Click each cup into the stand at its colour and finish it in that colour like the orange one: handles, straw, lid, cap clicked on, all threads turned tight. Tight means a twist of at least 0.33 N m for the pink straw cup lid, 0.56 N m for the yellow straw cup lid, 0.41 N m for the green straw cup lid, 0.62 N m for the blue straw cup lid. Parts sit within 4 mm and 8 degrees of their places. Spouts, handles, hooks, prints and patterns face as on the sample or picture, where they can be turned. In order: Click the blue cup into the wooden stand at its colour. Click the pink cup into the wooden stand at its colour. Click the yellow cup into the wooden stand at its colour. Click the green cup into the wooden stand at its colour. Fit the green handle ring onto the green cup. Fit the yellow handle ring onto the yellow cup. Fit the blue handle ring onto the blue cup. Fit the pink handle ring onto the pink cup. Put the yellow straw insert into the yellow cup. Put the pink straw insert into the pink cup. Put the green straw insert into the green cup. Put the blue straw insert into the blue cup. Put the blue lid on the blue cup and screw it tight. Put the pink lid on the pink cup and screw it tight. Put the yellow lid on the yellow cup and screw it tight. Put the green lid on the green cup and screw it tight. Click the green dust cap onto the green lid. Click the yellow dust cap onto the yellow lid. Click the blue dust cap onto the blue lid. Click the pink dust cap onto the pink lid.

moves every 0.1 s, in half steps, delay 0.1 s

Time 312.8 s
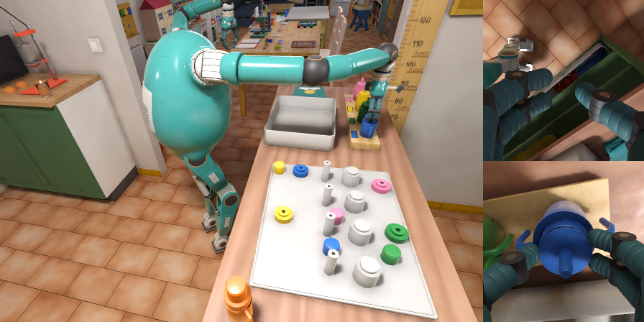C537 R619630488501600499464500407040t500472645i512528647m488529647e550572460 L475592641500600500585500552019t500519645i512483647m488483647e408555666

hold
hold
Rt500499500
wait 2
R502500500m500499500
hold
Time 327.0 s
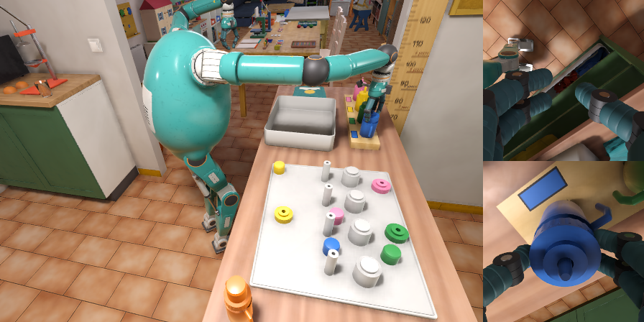C537 R619631488502600499571499570047t500468645i512531646m488532646e550571458 L475592641500600500585500552019t500519645i512483647m488483647e408555666

hold
R500502500500496500500t500532488i500476493m500474492
R500500500500494500500t500513497i500490498m500490498
R500500500500490500500t500499500i500501500m500501500
R500500500500482500500t500498500i500501500m500502500
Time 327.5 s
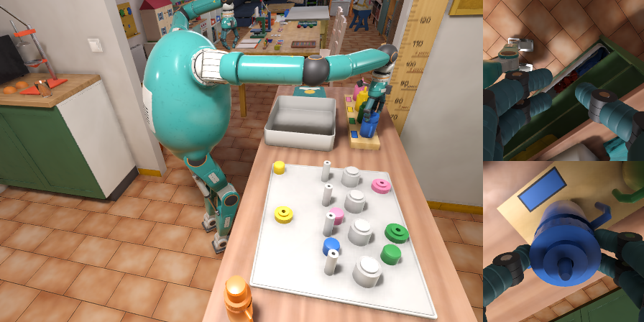C537 R619631488501600499571499571048t500468645i512532646m488533646e550571458 L475592641500600500585500552019t500519645i512483647m488483647e409555666

R500500500500450500500t500497500i500502500m500502500
R500500500498414500500t500496500i500503500m500503500
R502500498498398498500t500493500i500507500m500506500
R502502500498396500500i500507500 L500500500
R502502500498396500500i500504500
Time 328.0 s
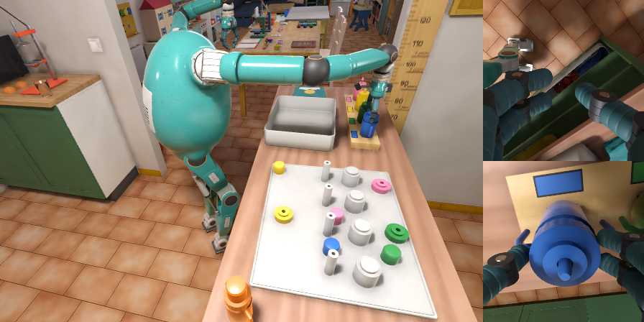C537 R619631488502600500513500599060t500461645i512538646m488538646e550571458 L475592641500600500585500552019t500519645i512483647m488483647e408555666

R500500502498396500500t500499501
R500500500498398500500i500500501
R500500500498396500500
R502500500498396500500
R502500502498396500500
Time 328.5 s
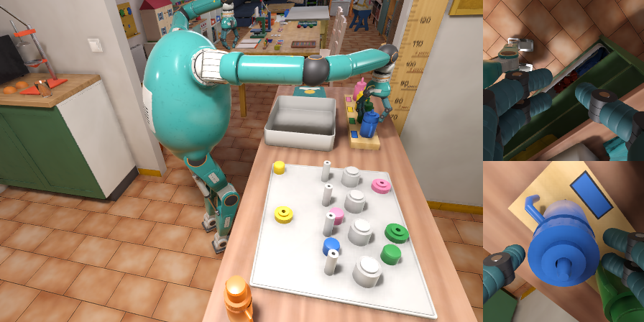C537 R619631488501600500432501573065t500459646i512541647m488540646e550571458 L475592641500600500585500552019t500519645i512483647m488483647e408555666

R500502502498396498500
R500502502498396498500
R500500500496396501500
R500500500496396501500
R500500502498396500500
